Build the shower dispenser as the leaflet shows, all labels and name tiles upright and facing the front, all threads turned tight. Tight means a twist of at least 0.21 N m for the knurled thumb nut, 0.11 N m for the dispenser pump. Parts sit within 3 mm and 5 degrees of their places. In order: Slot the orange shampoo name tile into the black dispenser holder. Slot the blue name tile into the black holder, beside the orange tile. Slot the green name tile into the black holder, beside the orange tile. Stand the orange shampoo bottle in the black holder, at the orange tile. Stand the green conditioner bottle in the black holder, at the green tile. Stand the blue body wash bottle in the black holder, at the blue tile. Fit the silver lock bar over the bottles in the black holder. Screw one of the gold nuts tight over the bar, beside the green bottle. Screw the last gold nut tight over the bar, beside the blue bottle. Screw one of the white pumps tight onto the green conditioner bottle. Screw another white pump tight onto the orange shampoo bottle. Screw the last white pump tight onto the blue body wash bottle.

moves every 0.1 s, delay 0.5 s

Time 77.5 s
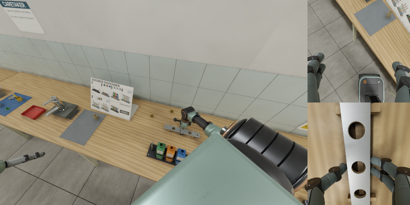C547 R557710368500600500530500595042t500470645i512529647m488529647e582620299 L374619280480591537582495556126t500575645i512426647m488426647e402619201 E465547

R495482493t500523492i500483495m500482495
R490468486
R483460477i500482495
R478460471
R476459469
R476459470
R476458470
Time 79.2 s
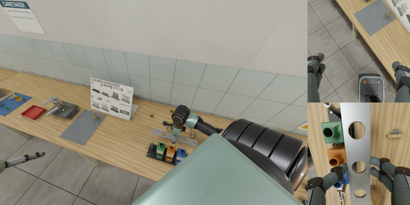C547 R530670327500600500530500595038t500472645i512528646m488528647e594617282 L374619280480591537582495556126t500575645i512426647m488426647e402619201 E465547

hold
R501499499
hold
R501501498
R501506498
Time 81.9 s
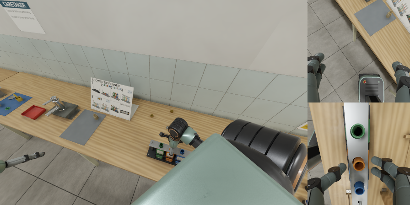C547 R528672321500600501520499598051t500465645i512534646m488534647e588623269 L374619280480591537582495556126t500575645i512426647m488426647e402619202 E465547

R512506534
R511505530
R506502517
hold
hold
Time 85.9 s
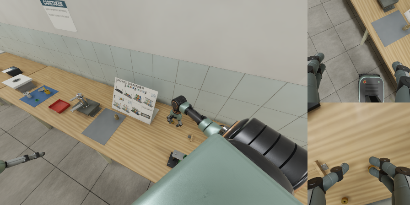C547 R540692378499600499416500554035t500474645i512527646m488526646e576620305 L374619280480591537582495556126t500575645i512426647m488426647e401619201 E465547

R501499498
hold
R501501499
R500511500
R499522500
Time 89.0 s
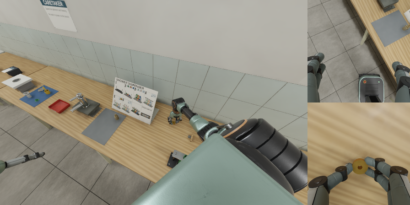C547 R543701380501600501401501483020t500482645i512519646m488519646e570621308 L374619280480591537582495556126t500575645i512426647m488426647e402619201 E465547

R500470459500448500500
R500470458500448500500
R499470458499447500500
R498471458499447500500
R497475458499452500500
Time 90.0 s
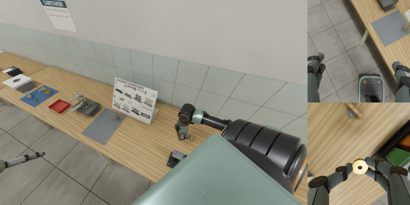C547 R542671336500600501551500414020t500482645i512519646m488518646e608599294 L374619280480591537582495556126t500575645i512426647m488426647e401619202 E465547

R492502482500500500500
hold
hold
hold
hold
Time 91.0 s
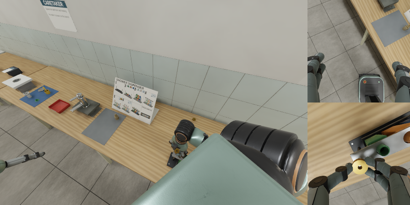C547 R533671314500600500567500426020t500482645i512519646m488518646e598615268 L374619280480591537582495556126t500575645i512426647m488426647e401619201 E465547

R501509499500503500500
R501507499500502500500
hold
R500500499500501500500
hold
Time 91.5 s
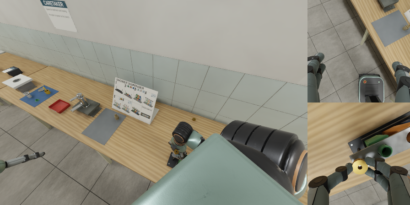C547 R533675314503600501566499425020t500482645i512519646m488518646e593619262 L374619280480591537582495556126t500575645i512426647m488426647e402619202 E465547

hold
R501501499500523500500
R501501500501545501500
R501500500501554501500
R501500500500555500500
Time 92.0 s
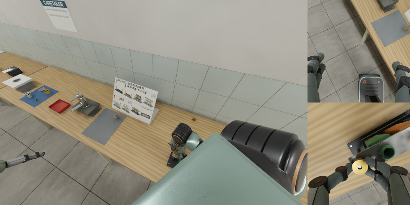C547 R533677314503600501564499423020t500482645i512519646m488518646e591620261 L374619280480591537582495556126t500575645i512426647m488426647e402619202 E465547

R502501500500556500500
R502501499500555500500
R502500499500556501500
R502501499500555501500
R501501499500554500500
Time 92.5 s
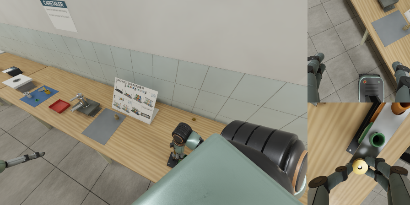C547 R534677314503600499496499400020t500482645i512519646m488518646e592620263 L374619280480591537582495556126t500575645i512426647m488426647e401619202 E465547

R501500498500555500500
R501500498500555500500
R501501498500554500500
R501500498500554500500
R501500498500556500500
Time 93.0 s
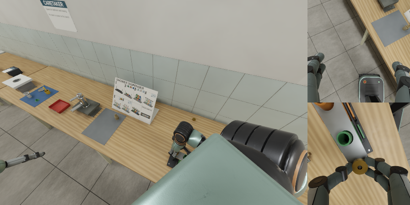C547 R534677314500600497413499451020t500482645i512519646m488518646e596617267 L374619280480591537582495556126t500575645i512426647m488426647e401619202 E465547

R500501498500558500500
R500500498501557500500
R500500498501556500500
R500501498500557501500
R499501499500560501500
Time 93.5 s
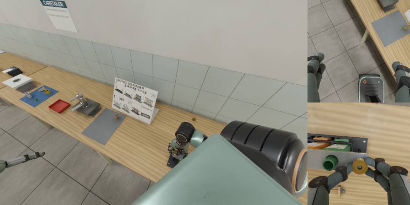C547 R534677314498600498419499559020t500482645i512518646m488518646e599614267 L374619280480591537582495556126t500575645i512426647m488426647e402619202 E465547

R499500499500559500500
R499500499500559500500
R499501499500559501500
R499500499500560501500
R499500500500560500500
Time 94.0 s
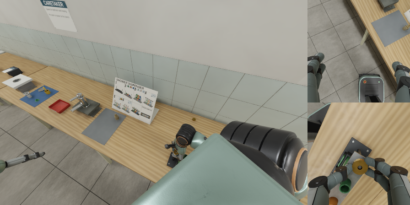C547 R534677313497600502504498600020t500482645i512518646m488518646e599615264 L374619280480591537582495556126t500575645i512426647m488426647e402619202 E465547

R499501500500560500500
R500500500500559500500t500519492m500484494
R500500500500557500500
R500501500500544500500
R500500500500521500500
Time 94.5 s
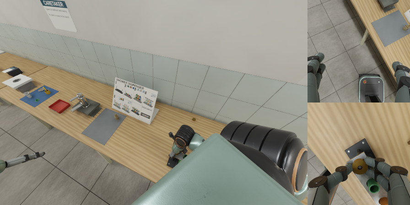C547 R533677313500600503596499529020t500482645i512519646m488518646e594618260 L374619280480591537582495556126t500575645i512426647m488426647e401619202 E465547

hold
hold
R500500499500500501500t500514495i500488496m500488496
Rt500505499i500496499m500496499
Rt500499500i500501500m500501500
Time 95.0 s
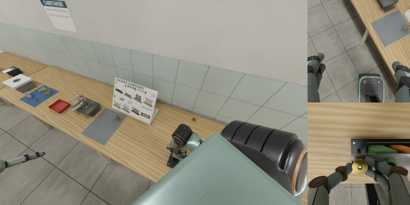C547 R533677314503600502591498458020t500482645i512519646m488518646e591620260 L374619280480591537582495556126t500575645i512426647m488426647e402619202 E465547

R500501499500495500500t500498500i500502500m500502500
R501501499500474500500t500497500i500503500m500503500
R501500498500453500500
R501499498500443500500
R501499498500440500500
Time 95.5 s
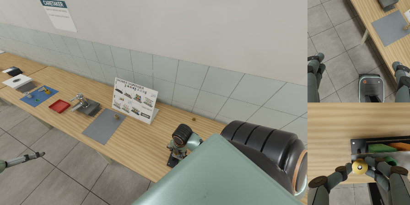C547 R533677314502600502591499458023t500480645i512520646m488520646e592620260 L374619280480591537582495556126t500575645i512426647m488426647e401619202 E465547

R502499498500441500500t500499500 L501499499
R502499499500439500500m500501500
R502499500499441500500t500499500
R502499499499440500500t500499500
R501499499500443500500t500499500i500501500
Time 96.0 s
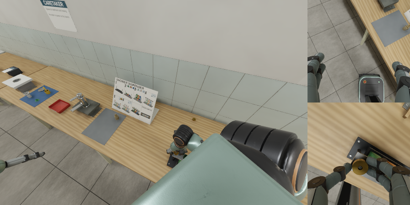C547 R533677313501600503594498535027t500478645i512523646m488522646e594618260 L374619280480591537582495556126t500575645i512426647m488426647e402619202 E465547

R501499500500443500500t500499500
R501499500500444500500t500499500
R501499500500444500500
R501499500500443499500
R501499500500442499500
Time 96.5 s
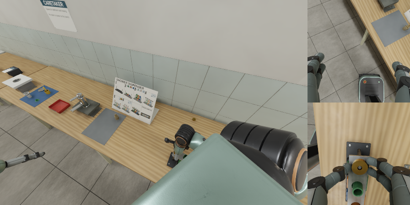C547 R534677313498600501509499600029t500476645i512523646m488523646e597616263 L374619280480591537582495556126t500575645i512426647m488426647e402619202 E465547

R501499500500444500500
R501499500500444500500
R501500500501444500500
R500499500501444500500
R500499499500443500500
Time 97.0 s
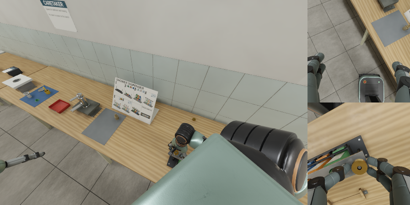C547 R534677313499600499412500547031t500476645i512524646m488523646e598616265 L374619280480591537582495556126t500575645i512426647m488426647e402619202 E465547

R500499500500444500500
R500499500501444500500
R500499499501444500500
R500499499500444500500
R500499499500443500500
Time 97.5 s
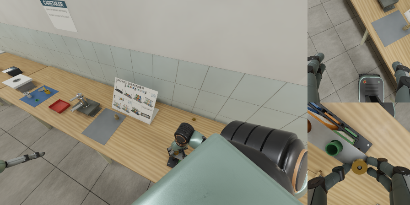C547 R534677314500600499411499455031t500476645i512524646m488523646e597617265 L374619280480591537582495556126t500575645i512426647m488426647e402619202 E465547

R500500499500443500500
R500500499500443500500
R500499499500448500500
R500499499500469500500
hold
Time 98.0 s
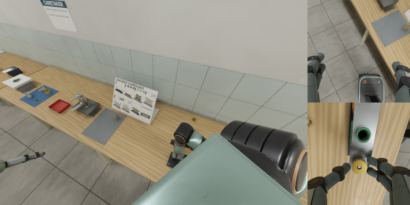C547 R534677314500600500495500400031t500476645i512524646m488523646e596617264 L374619280480591537582495556126t500575645i512426647m488426647e402619202 E465547

hold
hold
hold
hold
hold
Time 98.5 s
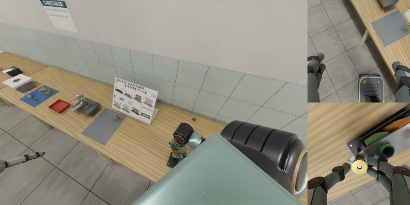C547 R534677314500600500561500420031t500476645i512524646m488523646e595618264 L374619280480591537582495556126t500575645i512426647m488426647e402619202 E465547

hold
R501500500t500505500i500496500m500496500
hold
R501499500i500496500
Rt500505500i500496500m500496500
Rt500499500i500496500m500501500
R501499499501503500500t500503499i500498500m500498500
R501499499501523500500t500511495i500492497m500492497
R501500500500545501500t500517494i500490496m500488496
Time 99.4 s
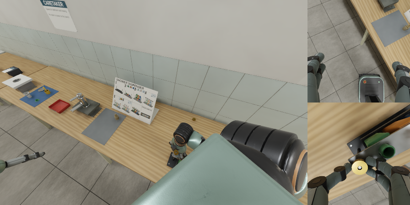C547 R534677314500600500560500420024t500479646i512521646m488520646e595618264 L374619280480591537582495556126t500575645i512426647m488426647e402619202 E465547

R501500500500554501500t500515494i500490496
R501499499500556500500i500490497m500488497
R501499499500557500500
R501499499500556501500
R500499499500556501500i500489496m500488496
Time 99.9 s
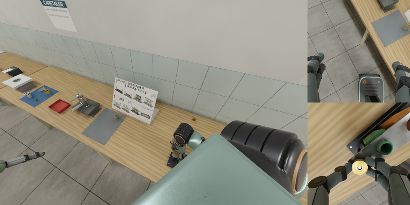C547 R534677314500600500520500402021t500482645i512519646m488520646e596617264 L374619280480591537582495556126t500575645i512426647m488426647e402619202 E465547

R500499499500557500500
R500499499500558500500t500515494i500488496
R500499499500556500500t500517493i500487495m500486495
R500499499500556500500t500520491i500485494m500484493
R500499499500556500500
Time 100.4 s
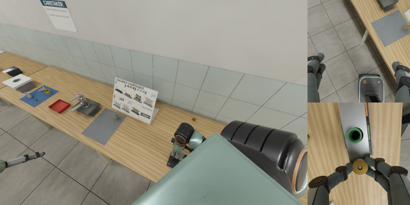C547 R534677314500600500425500434020t500481645i512519646m488519647e597616265 L374619280480591537582495556126t500575645i512426647m488426647e401619202 E465547

R499499499500557500500m500484494
R499499500501557501500
R500499500501556501500
R500499500500556500500
R499499500500557500500
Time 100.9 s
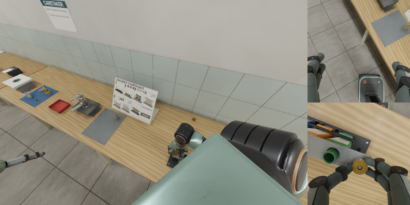C547 R534677314500600500406500534020t500482645i512518646m488519646e597616264 L374619280480591537582495556126t500575645i512426647m488426647e402619202 E465547

R499499500500557500500
R500499501500557500500
R500499501500556500500
R500499501501557500500
R500499501501557500500
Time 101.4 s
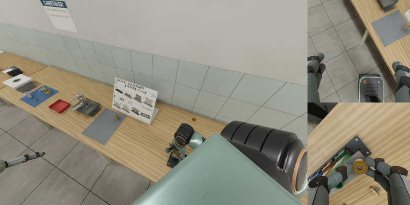C547 R534677313500600500472500596020t500481645i512518646m488519646e596617264 L374619280480591537582495556126t500575645i512426647m488426647e402619202 E465547

R500499501501557500500
R501499501500556500500
R501499501500556501500
R501499500500555500500
R501499500500556500500
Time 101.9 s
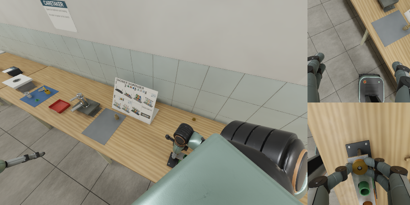C547 R534677314500600500571500570020t500481645i512518646m488519646e595618263 L374619280480591537582495556126t500575645i512426647m488426647e402619202 E465547

R501499500500540500500
R501499500501518500500
hold
hold
Rt500513495i500491497m500489496
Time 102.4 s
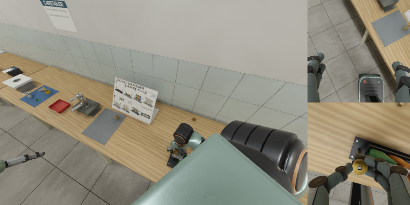C547 R533677314500600500597500474020t500482645i512518646m488519646e595618263 L374619280480591537582495556126t500575645i512426647m488426647e402619202 E465547

Rt500503499i500498499m500497499
Rt500499500i500501500m500501500
R501499499500496500500t500498500i500502500m500502500
R501499499500476500500t500497500i500503500m500503500
R501500499500455500500i500502500
R501500498500446500500
R501499498500443500500
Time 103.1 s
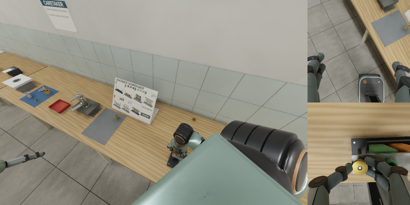C547 R534677314500600501591500459022t500481645i512519646m488520646e595618263 L374619280480591537582495556126t500575645i512426647m488426647e402619202 E465547

R501499498500443500500t500499500
R501499498500443500500
R501499499500444500500
R501500499500444500500t500499500i500501500
R501500499500443500500
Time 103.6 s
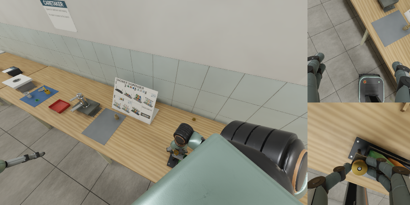C547 R534677314500600501597500524028t500477645i512522646m488523646e596617263 L374619280480591537582495556126t500575645i512426647m488426647e402619202 E465547

R501499499500442500500
R501499500501443500500
R502499500501443500500
R502499499500443499500
R501499499500443499500
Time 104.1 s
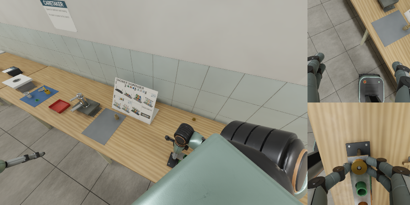C547 R534677313500600500526500597029t500476645i512522646m488523646e596617263 L374619280480591537582495556126t500575645i512426647m488426647e402619202 E465547

R500500500500444500500
R501500500500444500500
R501499500500442500500
R501499500500442500500
R500499500500443500500
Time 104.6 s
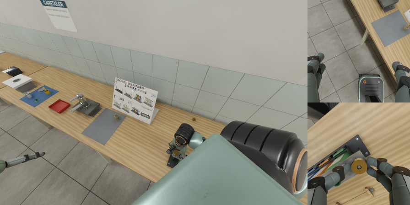C547 R534677313500600500427500568030t500476645i512523646m488523646e596617264 L374619280480591537582495556126t500575645i512426647m488426647e402619202 E465547

R500499500500444500500
R500499500500444500500
R500499500500442500500
R500500499500443500500
R500500499501444500500
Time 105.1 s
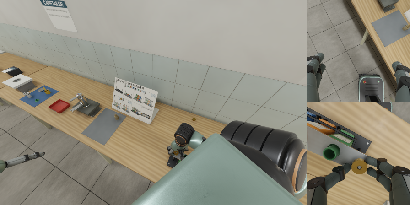C547 R534677314500600500409500459030t500476645i512523646m488523646e597616264 L374619280480591537582495556126t500575645i512426647m488426647e402619202 E465547

R500499499501444500500
R500499499500443500500
R500499499500445500500
R500499499500461500500
R500499499500483500500
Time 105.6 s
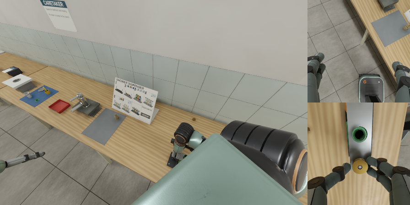C547 R534677314500600500481500402030t500476645i512523646m488523646e596617264 L374619280480591537582495556126t500575645i512426647m488426647e402619202 E465547

hold
hold
R501500499t500504500i500496500m500496500
hold
Rt500504500m500496500
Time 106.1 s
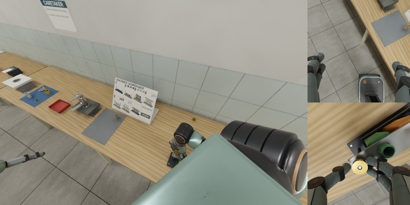C547 R534677314500600500564500423030t500476645i512523646m488523646e596617264 L374619280480591537582495556126t500575645i512426647m488426647e402619202 E465547

R501499499t500504500i500496500m500496500
Rt500503499i500498499m500498499
R501499499501504500500t500511496i500492498m500492498
R501499499500524500500t500519492i500487495m500486495
R501499500500545500500t500521491i500485495m500484494
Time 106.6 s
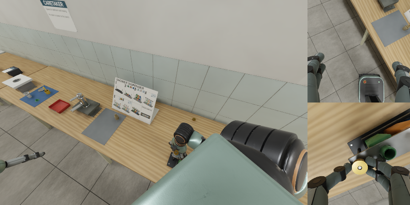C547 R534677314500600500564500423024t500479646i512520646m488520647e596617264 L374619280480591537582495556126t500575645i512426647m488426647e402619202 E465547

R501499500500554500500t500521491i500485495m500484494
R501499499500557500500
R501499499500558500500
R501499499501556500500
R501499499501557500500
R501499499500556501500
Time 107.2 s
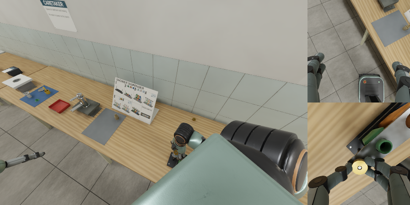C547 R534677314500600500525500403020t500482645i512518646m488519646e596617264 L374619280480591537582495556126t500575645i512426647m488426647e402619202 E465547

R501499499500556501500
R500499499500557500500
R500499499500557500500
R500499499500558500500
R500499499501558500500
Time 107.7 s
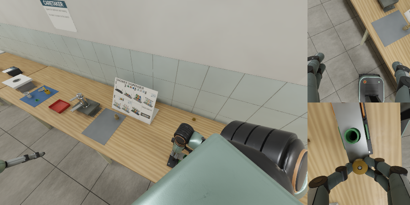C547 R534677314500600501427501432020t500482645i512518646m488518646e597617264 L374619280480591537582495556126t500575645i512426647m488426647e402619202 E465547

R500499499501558500500
R500499499500556501500
R500500500500557501500
R500500500500557500500
R500499500500557500500
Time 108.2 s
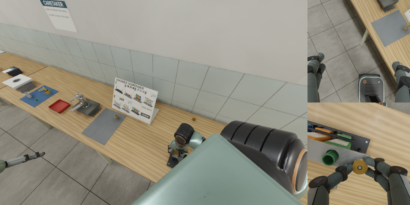C547 R534677314500600500405500532020t500482645i512518646m488518646e596617263 L374619280480591537582495556126t500575645i512426647m488426647e401619202 E465547

R500499500500558500500
R500500500500558500500
R500500500500556500500
R501499500500557500500
R501499500500556500500
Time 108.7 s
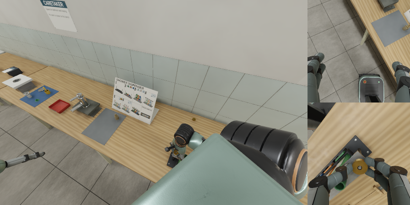C547 R534677313500600500480500598020t500481645i512518646m488518646e596617263 L374619280480591537582495556126t500575645i512426647m488426647e402619202 E465547

R501500500500556500500
R501500500500558500500
R501500500500557500500
R501500500500556500500
R501499500500540500500
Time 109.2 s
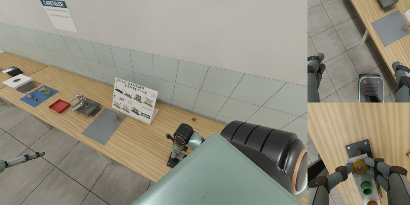C547 R534677314500600500577500564020t500481645i512518646m488518646e595618263 L374619280480591537582495556126t500575645i512426647m488426647e402619202 E465547

R501499500500517500500
hold
hold
Rt500513495i500490497m500489497
R501500499t500503499i500498499m500497499
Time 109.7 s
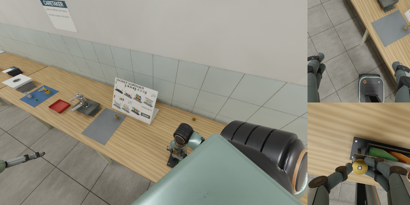C547 R534678314500600500593500462020t500482645i512518646m488518646e595618263 L374619280480591537582495556126t500575645i512426647m488426647e402619202 E465547

Rt500499500i500501500m500501500
R501500499501496500500t500498500i500502500m500502500
R501500499500476500500t500497500i500503500m500503500
R501499499500455500500m500503500
R501499499500446500500i500502500
R501499498500443500500
R501499498500444500500
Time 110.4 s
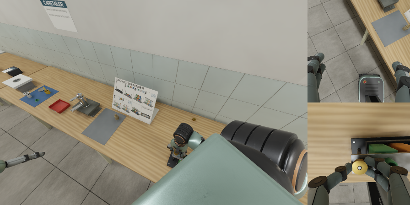C547 R534678314500600500592500461024t500479645i512520646m488520647e595618263 L374619280480591537582495556126t500575645i512426647m488426647e402619202 E465547

R501499498500442500500
R501499499500443500500
R500500499500443500500t500499500i500501500
R501500499500442500500
R501499499500444500500
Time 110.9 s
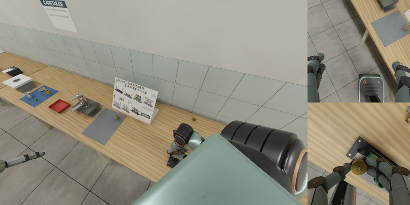C547 R534678314500600500590500544029t500477645i512522646m488523647e595618263 L374619280480591537582495556126t500575645i512426647m488426647e402619202 E465547

R501499500500443500500
R501499500500443500500
R501499500500443500500
R501499499500442500500t500499500
R501500500500443500500
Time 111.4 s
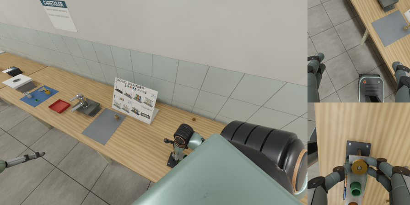C547 R534678313500600500504500600030t500476645i512523646m488523647e596617263 L374619280480591537582495556126t500575645i512426647m488426647e402619202 E465547

R501499500500444499500
R501499500500442499500
R501499500500443500500
R501500500500444500500
R501500500500443500500
